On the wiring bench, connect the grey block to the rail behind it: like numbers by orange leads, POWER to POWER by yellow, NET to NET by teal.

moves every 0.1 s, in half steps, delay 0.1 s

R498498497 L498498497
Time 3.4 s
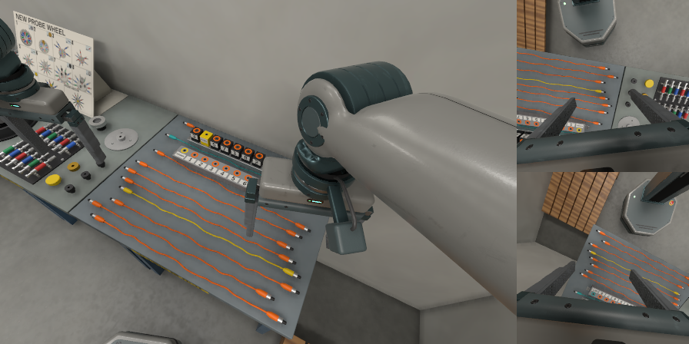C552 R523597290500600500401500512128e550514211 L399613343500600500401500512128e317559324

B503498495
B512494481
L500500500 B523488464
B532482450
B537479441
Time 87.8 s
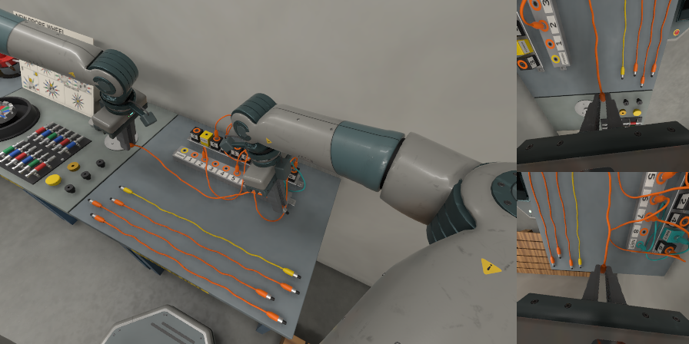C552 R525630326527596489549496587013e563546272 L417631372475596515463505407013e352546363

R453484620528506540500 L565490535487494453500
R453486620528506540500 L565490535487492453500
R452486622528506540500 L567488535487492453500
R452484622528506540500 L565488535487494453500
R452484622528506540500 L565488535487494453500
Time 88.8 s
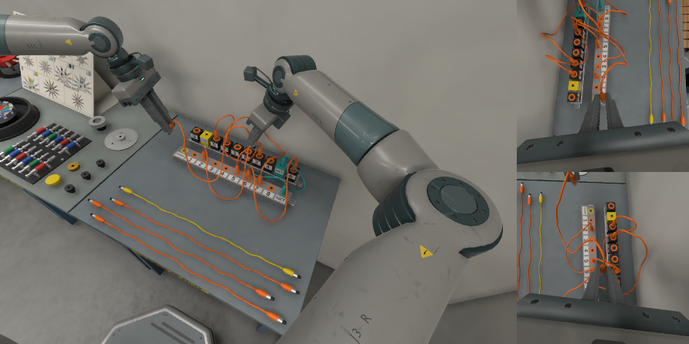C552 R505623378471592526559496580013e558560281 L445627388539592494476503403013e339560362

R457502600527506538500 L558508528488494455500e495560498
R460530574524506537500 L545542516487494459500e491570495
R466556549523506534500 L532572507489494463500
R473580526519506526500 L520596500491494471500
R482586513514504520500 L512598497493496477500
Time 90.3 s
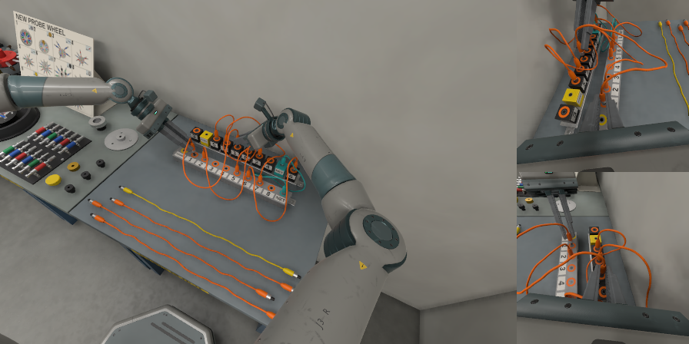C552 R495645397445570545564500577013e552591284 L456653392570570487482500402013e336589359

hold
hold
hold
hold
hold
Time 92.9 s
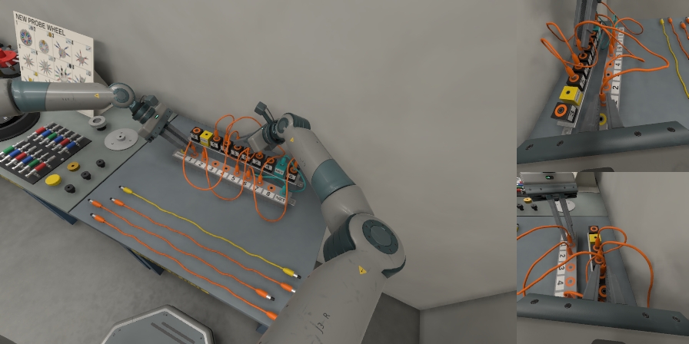C552 R495647397445569547565500576013e552593283 L456657392571570488483500402013e336591358

R499492498499500498500 L499498498
R497492499496500495500
R496494500
R497498499
R499506498499500498500
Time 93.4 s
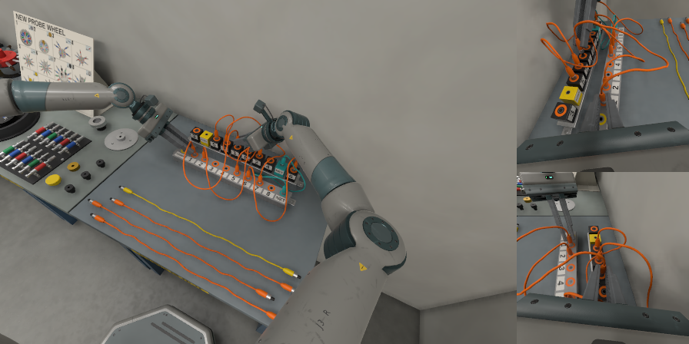C552 R495646398446570546565500576013e552591283 L456657392571569487482500402013e336591358

R501510497
R501512497
R501512497
R501510497
L499498498500500500500
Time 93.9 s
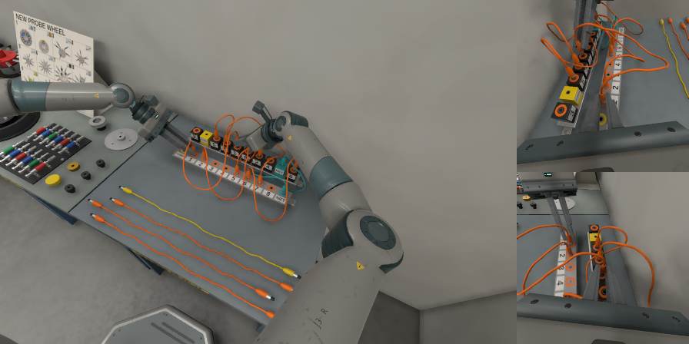C552 R495648398446571546565500576013e551592284 L456657392571569488483500402013e336591358

hold
hold
R501512497 L499504498
R501518497 L499512498
R501524497 L499518498
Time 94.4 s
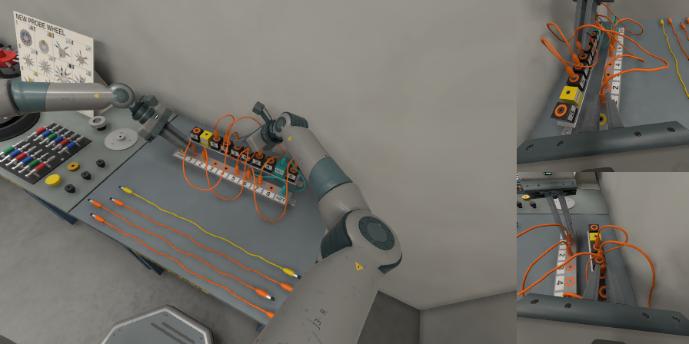C552 R495649398446570546565500576013e551592284 L456657392571569488483500402013e336591358

R501528497 L499524498
R501528497
R501526497
R501512497 L499510498
R501504497 L499502498
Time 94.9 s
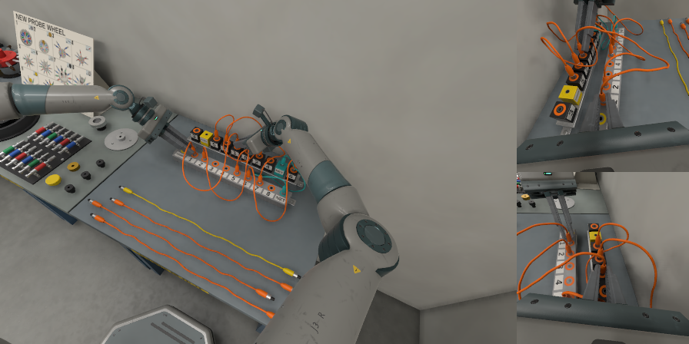C552 R495650398446570547565499576013e550594284 L456658392572568488483500402013e336593358

R501496497 L499494498
R501492497 L499490498
R501490497 L499488498
hold
hold
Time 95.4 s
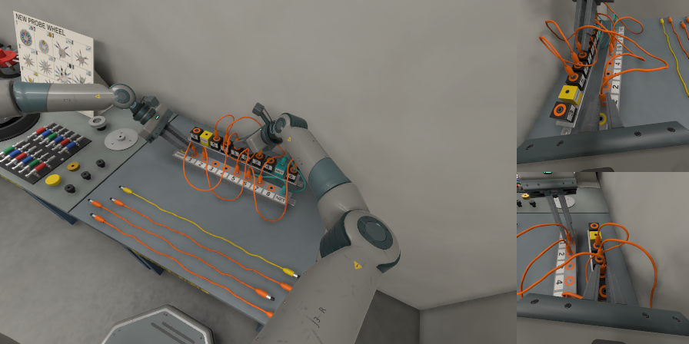C552 R495650398446571545565500576013e551593284 L456658392571570487482500402013e336592358

R500496496500500500500 L500496496
L500496496500500500500
hold
hold
L501496497500500500500
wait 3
R500496496500500500510 L500496496500500500510
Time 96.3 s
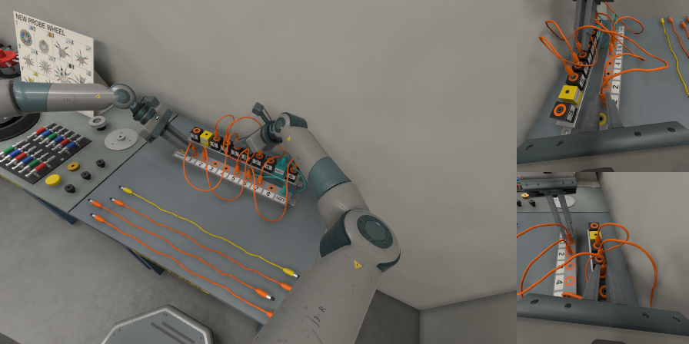C552 R495650398446571545565500576013e551593284 L456658392571570487483500402013e336592358

R500496496500500500509 L500496496500500500509
hold
R506486493 L493484499
R512462488502500499500 L486460502
R518432478500500496500 L476426500502500504500
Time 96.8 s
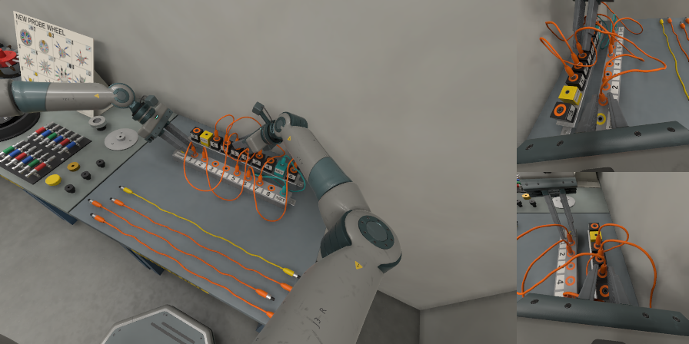C552 R495649397446571545565500576022e551592284 L456657392571570487483500402022e336591358

R525410464496500491500 L470400492504502509500
R524404449491498485500 L470384483507502519500
R524406438484496476500 L473378475509504529500
R523420427479494470500 L477386469513506536500
R527434417477494466505 L472402464513506541505
